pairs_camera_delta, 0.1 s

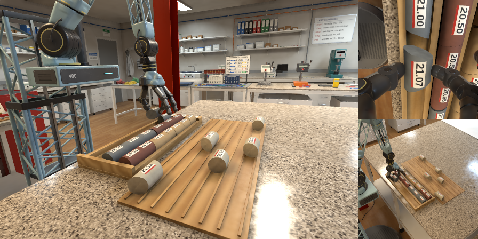R -116 -47 931, 10 97 24, 90 2 -44, 39, tips 0 -33 176, 30 94 176, 0 29 178, -30 94 176. Base. Camera 301, -3 -96 -27

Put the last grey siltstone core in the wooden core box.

position x=+4 y=+18 z=+13 grip=-15 thumb thumb_x=+0 thumb_y=+26 thumb_z=-10 index index_x=+0 index_y=+0 index_z=+0 middle middle_x=+0 middle_y=-40 middle_z=-17 ring ring_x=+0 ring_y=+0 ring_z=+0
